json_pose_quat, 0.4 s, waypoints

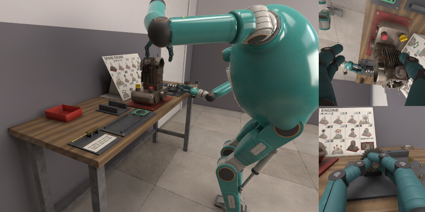R 495 -294 731, 99 -9 13, -9 -100 1, 0, tips 0 -8 144, 12 1 143, -12 14 147. L 487 114 973, 4 -25 -97, 99 17 0, 103, tips 0 61 146, 12 -60 147, -12 -60 147. Base. Camera 60 1031 1063, 39 -86 -33, -91 -42 4
{"right": {"position": [0.495, -0.294, 0.731], "rotation": [0.037, 0.657, -0.026, 0.752], "gripper": 0.000, "thumb": [0.000, -0.008, 0.144], "index": [0.012, 0.001, 0.143], "middle": [-0.012, 0.014, 0.147]}, "left": {"position": [0.487, 0.114, 0.973], "rotation": [0.099, 0.639, 0.758, -0.083], "gripper": 0.103, "thumb": [0.000, 0.061, 0.146], "index": [0.012, -0.060, 0.147], "middle": [-0.012, -0.060, 0.147]}, "base": [0.000, 0.000, 0.000]}

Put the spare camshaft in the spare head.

{"right": {"position": [0.492, -0.286, 0.773], "rotation": [0.038, 0.654, -0.025, 0.755], "thumb": [0.000, 0.018, 0.128], "index": [0.012, -0.006, 0.140], "middle": [-0.012, -0.017, 0.131]}, "left": {"middle": [-0.012, -0.059, 0.147]}}
